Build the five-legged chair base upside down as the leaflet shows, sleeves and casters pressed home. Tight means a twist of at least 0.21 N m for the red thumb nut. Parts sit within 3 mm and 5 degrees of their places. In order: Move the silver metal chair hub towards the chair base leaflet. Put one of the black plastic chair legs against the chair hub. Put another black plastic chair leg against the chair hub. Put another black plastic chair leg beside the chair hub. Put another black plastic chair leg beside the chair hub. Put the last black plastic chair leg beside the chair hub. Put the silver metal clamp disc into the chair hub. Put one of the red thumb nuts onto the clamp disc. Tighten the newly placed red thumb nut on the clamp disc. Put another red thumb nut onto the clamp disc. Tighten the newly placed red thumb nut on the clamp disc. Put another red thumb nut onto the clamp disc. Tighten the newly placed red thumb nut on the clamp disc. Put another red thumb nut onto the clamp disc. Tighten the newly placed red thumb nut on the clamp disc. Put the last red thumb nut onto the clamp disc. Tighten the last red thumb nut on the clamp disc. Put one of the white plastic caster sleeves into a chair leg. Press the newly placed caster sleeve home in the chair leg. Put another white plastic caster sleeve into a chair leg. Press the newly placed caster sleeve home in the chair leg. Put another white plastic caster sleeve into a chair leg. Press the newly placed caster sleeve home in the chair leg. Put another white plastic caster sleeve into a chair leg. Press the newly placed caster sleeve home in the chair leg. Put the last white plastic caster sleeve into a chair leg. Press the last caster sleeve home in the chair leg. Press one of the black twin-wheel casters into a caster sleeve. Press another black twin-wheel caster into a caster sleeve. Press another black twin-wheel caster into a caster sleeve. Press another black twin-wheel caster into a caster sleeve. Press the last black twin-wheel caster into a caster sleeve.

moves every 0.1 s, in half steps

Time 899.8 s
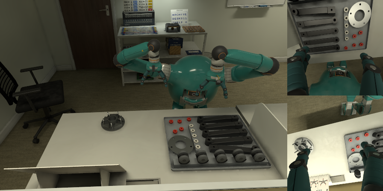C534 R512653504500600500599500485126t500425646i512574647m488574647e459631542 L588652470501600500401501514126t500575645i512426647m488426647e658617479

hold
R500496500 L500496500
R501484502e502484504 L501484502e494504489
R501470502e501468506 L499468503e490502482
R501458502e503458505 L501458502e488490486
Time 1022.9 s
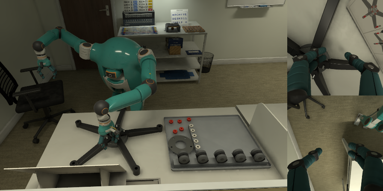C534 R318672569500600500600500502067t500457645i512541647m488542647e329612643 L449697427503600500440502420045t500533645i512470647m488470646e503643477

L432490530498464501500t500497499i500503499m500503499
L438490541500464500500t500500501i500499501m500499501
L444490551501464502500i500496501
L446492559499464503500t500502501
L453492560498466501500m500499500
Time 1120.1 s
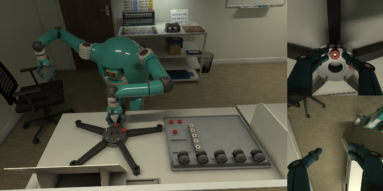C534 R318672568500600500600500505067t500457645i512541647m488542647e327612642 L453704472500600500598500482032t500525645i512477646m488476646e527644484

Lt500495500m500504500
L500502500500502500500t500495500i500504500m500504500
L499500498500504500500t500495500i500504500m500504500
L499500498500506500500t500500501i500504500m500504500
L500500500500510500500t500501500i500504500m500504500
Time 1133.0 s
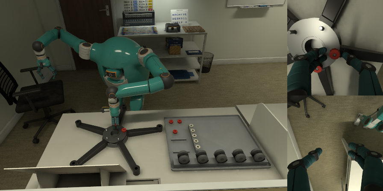C534 R318672568500600500600500505067t500457645i512541647m488542647e327612642 L454706472500600500496500600039t500527645i512471647m488471647e527638483

L500492500i500503500m500503500
L498482501
L500472500
L500464500
L500470500
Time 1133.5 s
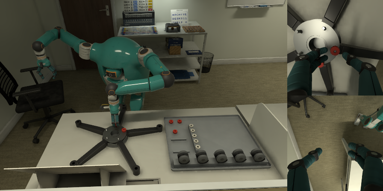C534 R318672568500600500600500505067t500457645i512541647m488542647e327612642 L454700472500600500496500600036t500527645i512473647m488474647e528635484

hold
L500498500
hold
hold
L508498502500490500500
L518496504500480500500
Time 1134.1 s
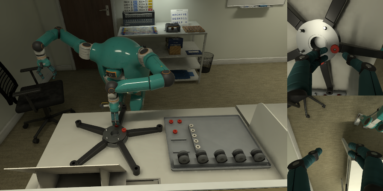C534 R318672568500600500600500505067t500457645i512541647m488542647e327612642 L455698472500600500493500600036t500527645i512473647m488474647e528634484

L528494505500472500500
L534494504500466500500
L535494506500464500500
L536494508500462500500
L535492506500462500500
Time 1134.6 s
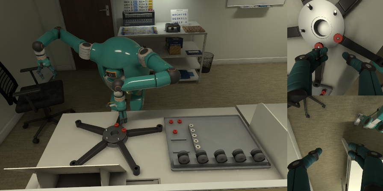C534 R318672568500600500600500505067t500457645i512541647m488542647e327612642 L463696474500600499462500593036t500527645i512473647m488474647e537632487

L537492505500462500500e530480518
L535494506502464499500
L535494506500464500500
L536494508500462500500
L537492505500462500500
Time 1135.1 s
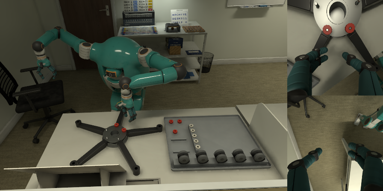C534 R318672568500600500600500505067t500457645i512541647m488542647e327612642 L473694475500600499432501573036t500527645i512473647m488474647e546628493

L535492506503464501500
L535494506501464502500
L535494506500462500500
L537494505500462500500
L537496505500462500500
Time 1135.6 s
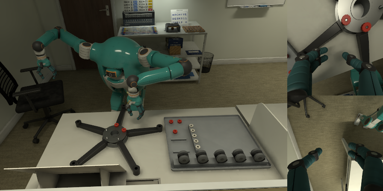C534 R318672568500600500600500505067t500457645i512541647m488542647e327612642 L483692477500600500410500544036t500527645i512473647m488474647e554625500

L536498508502464499500
L535498506502464499500
L535498506500464500500
L535500506500462500500
L535500506500462500500
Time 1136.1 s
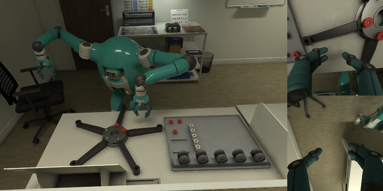C534 R318672568500600500600500505067t500457645i512541647m488542647e327612642 L493692479500600500400500510036t500527645i512473647m488474647e561621507

L535500506500464500500
L535502506500464500500
L537502505500462500500
L537504505500464500500
L536504508500464500500
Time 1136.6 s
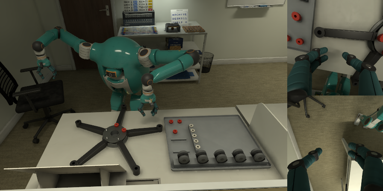C534 R318672568500600500600500505067t500457645i512541647m488542647e327612642 L503692480500600500403500474036t500527645i512473647m488474647e567617516

L535504506500464500500
L535506506502462499500
L537508505502462499500
L537508505500464500500
L536508508500464500500
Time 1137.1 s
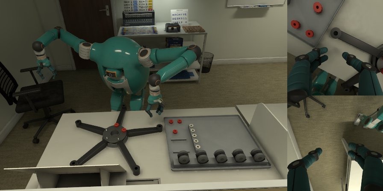C534 R318672568500600500600500505067t500457645i512541647m488542647e327612642 L512694482500600500416501445036t500527645i512473647m488474647e571613524

L535508506500462500500
L535508506500462500500
L535508506500464500500e509492529
L535510506500464500500
L535508506500464500500
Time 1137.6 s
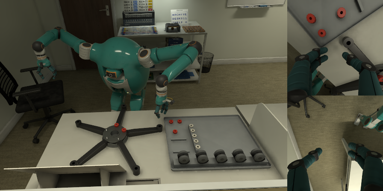C534 R318672568500600500600500505067t500457645i512541647m488542647e327612642 L523696484500600500444501417036t500527645i512473647m488474647e573610532

L537508505500462500500
L537510505500462500500
L535510506500464500500
L535508506500464500500
L535510506500464500500
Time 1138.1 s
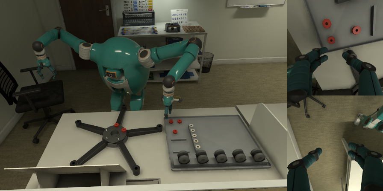C534 R318672568500600500600500505067t500457645i512541647m488542647e327612642 L533699485500600500477500403036t500527645i512473647m488474647e574607538

L532514505500466500500
L527516504500472500500
L515520503500484500500
L505522502500494500500
L501514502
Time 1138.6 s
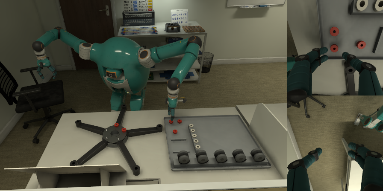C534 R318672568500600500600500505067t500457645i512541647m488542647e327612642 L539703486500600501498501400036t500527645i512473647m488474647e574606539

hold
hold
hold
hold
L499518498
L499534498
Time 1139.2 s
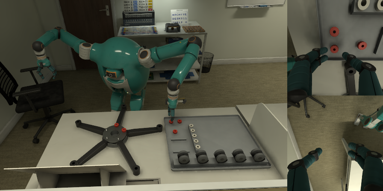C534 R318672568500600500600500505067t500457645i512541647m488542647e327612642 L539705487500600500497500400036t500527645i512473647m488474647e574606538

L500540500
L500534500
L500524500
L500518500
hold
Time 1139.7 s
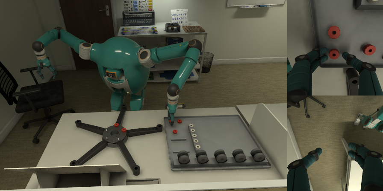C534 R318672568500600500600500505067t500457645i512541647m488542647e327612642 L539714487500600501497501400036t500527645i512473647m488474647e574609534

hold
hold
Lt500495500i500506500m500505500
hold
Li500506500m500505500
Lt500496500i500506500m500506500
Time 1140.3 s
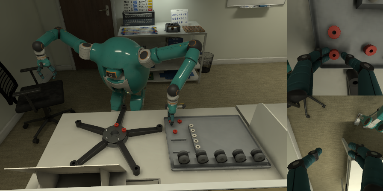C534 R318672568500600500600500505067t500457645i512541647m488542647e327612642 L539714487500600501497501400027t500523645i512479647m488478647e574609534

Lt500496501i500506500m500505500
Lt500496501i500506500m500506500
Lt500499499i500502499m500501499
Lt500492496i500506497m500506497
Lt500485493i500511495m500511495
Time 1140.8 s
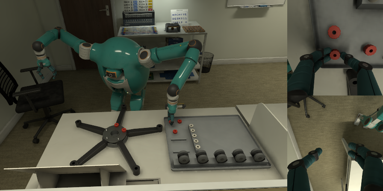C534 R318672568500600500600500505067t500457645i512541647m488542647e327612642 L539714487500600500497500400021t500521645i512483647m488482646e574609534

Lt500480491i500515494m500515494
Lt500482492m500514495
hold
Lt500483493
hold
hold
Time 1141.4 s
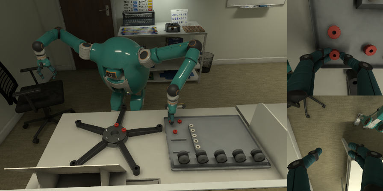C534 R318672568500600500600500505067t500457645i512541647m488542647e327612642 L539714487500600501497501400018t500519644i512483646m488483646e574609534

L500476500
L496452500e504488525
L472444495497490499500e504496516
L446448488500480500500
L424458482500474500500
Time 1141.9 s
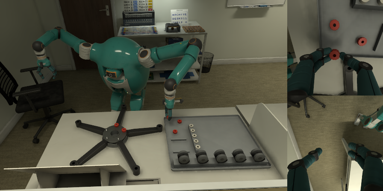C534 R318672568500600500600500505067t500457645i512541647m488542647e327612642 L533703485500600500505500400018t500519644i512483646m488483646e574609536

L411468478500470500500
L406472478501466502500
L406472478501466502500
L405474476500466500500
L403478477500466500500
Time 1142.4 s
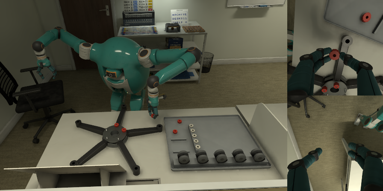C534 R318672568500600500600500505067t500457645i512541647m488542647e327612642 L507695479501600500535500406018t500519644i512483646m488483646e568617518

L403482477500466500500e447528419
L403484477500464500500
L402488478498464501500
L402494478499464503500
L403498477501466502500
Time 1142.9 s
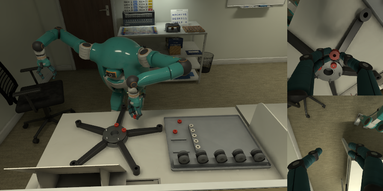C534 R318672568500600500600500505067t500457645i512541647m488542647e327612642 L480691473500600500564499423018t500519644i512483646m488483646e551625496

L403502476500466500500
L401506477498464501500
L402508478498464501500
L404510479500466500500e410514465
L406510478501466502500e410508472
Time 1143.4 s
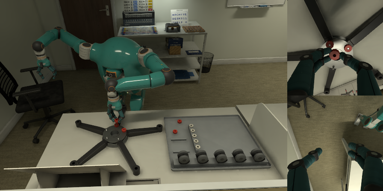C534 R318672568500600500600500505067t500457645i512541647m488542647e327612642 L453693467501600500585499448018t500519644i512483646m488483646e525631483

L419514480499470503500
L437518484498478501500
L463520491498488501500
L486518496
L498512501
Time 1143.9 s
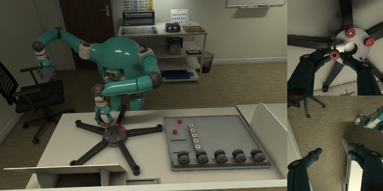C534 R318672568500600500600500505067t500457645i512541647m488542647e327612642 L439697463501600500593499464018t500519644i512483646m488483646e511634480

L500504500500500500500
hold
hold
hold
L503510501502498504500
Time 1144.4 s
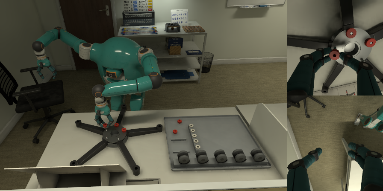C534 R318672568500600500600500505067t500457645i512541647m488542647e327612642 L439698463500600500593500464018t500519644i512483646m488483646e511635480

L504518500505498504500
L504520498
L500516500503500501500
L498516501
L500516500
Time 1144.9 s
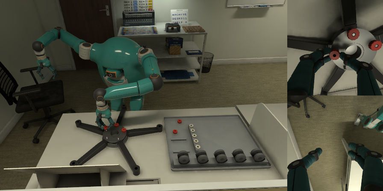C534 R318672568500600500600500505067t500457645i512541647m488542647e327612642 L439703463499600503594502465018t500519644i512483646m488483646e512637480

L500516500
L500516500
hold
L502506499
hold
L502506499500500500500
L502506499500508500500t500480492i500518493m500515495
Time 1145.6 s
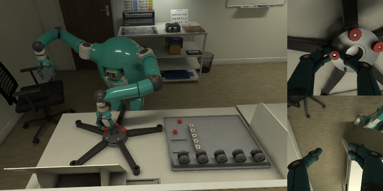C534 R318672568500600500600500505067t500457645i512541647m488542647e327612642 L439705463498600502593502465018t500518644i512483646m488483646e512639480

L500506500500544500500t500476489i500520491m500518493
L499506498500582500500i500521491m500519493
L499506498499600498500
L499506498499606498500
L498506501499606498500
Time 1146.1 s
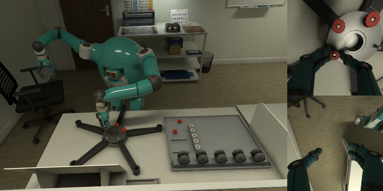C534 R318672568500600500600500505067t500457645i512541647m488542647e327612642 L439705463500600503548502412017t500518644i512483646m488484646e511639480

L498506501499606498500
L498506501500606500500e493494499
L498506501500604500500
L498508501499606498500
L498506501499606498500
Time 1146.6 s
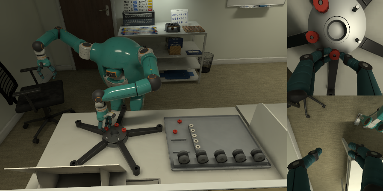C534 R318672568500600500600500505067t500457645i512541647m488542647e327612642 L438705463502600501453502412017t500518644i512483646m488484646e509638480

L498506501499606498500
L498508501500606500500
L498506501500606500500
L499506503500606500500
L499508503499606498500
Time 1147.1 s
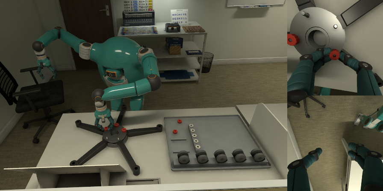C534 R318672568500600500600500505067t500457645i512541647m488542647e327612642 L438705464502600499400502491017t500518644i512483646m488484646e509638480

L499508503499604498500e504494500
L499506503500606500500e504494500
L499506503500606500500
L499508503500606500500
L499508503500606500500
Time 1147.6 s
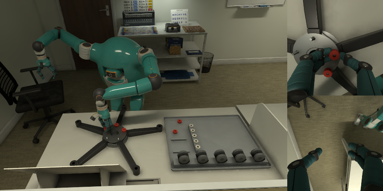C534 R318671568500600500600500505067t500457645i512541647m488542647e327612642 L438705464500600497437503578017t500518644i512483646m488484646e511637480

L499506503502606499500
L501506502502606499500
L501508502500606500500
L501508502500606500500e503496501
L501506502500606500500
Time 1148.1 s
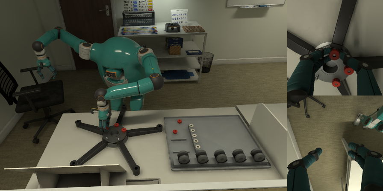C534 R318671568500600500600500505067t500457645i512541647m488542647e327612642 L439705464498600498530503595017t500518644i512483646m488484646e513636480

L500508500499604498500
L500508500499606498500
L500506500502600499500
L500506500502562499500
L499508503
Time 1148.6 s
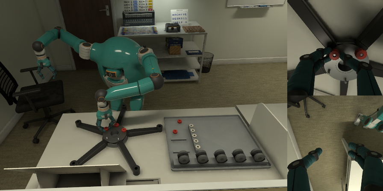C534 R318672568500600500600500505067t500457645i512541647m488542647e327612642 L439705464497600500591503541017t500518644i512483646m488484646e513636480

L499506503500506500500
hold
hold
L499504503501498497500t500482492i500516494m500514495
L498500501500498496500t500494498i500506499m500505499
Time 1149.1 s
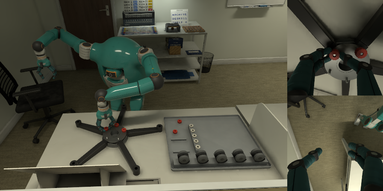C534 R318672568500600500600500505067t500457645i512541647m488542647e327612642 L439705464497600500592502539017t500518644i512483646m488484646e513636480

L498498501500498496500t500501500i500499500m500499500
L498496501500490496500t500502500i500498500m500498500
L498496501501452497500t500502500i500497500m500497500
L498498501500414500500t500503500i500497500m500497500
L500498500501396502500e497496499
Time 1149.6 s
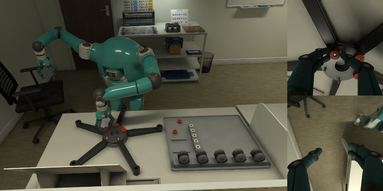C534 R318672568500600500600500505067t500457645i512541647m488542647e327612642 L439704464500600500573500568025t500522645i512480647m488480647e511636480

L500500500501392502500i500497500m500497500
L499500498500392500500i500497500m500497500
L498500501500392500500
L498500501500392500500t500501501
L500500500500392500500m500499500
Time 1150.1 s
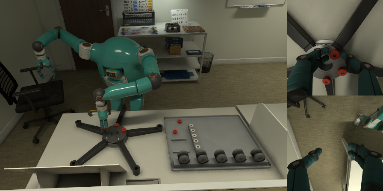C534 R318672568500600500600500505067t500457645i512541647m488542647e327612642 L438704464500600500479500598030t500524645i512477647m488477647e510636480

L499500498501392502500e500496500
L497502499501392502500t500501500
L500500500500392500500
L500500500500392500500
L499500498500392500500
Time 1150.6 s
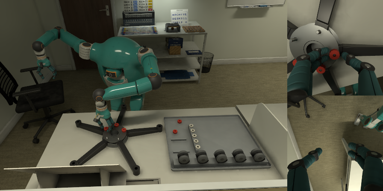C534 R318672568500600500600500505067t500457645i512541647m488542647e327612642 L438704463500600500405500533032t500525645i512476647m488476647e510636480

L499502498500392500500
L500500500500392500500e500496500
L500500500501392502500
L502500499501392502500
L502500499500394500500
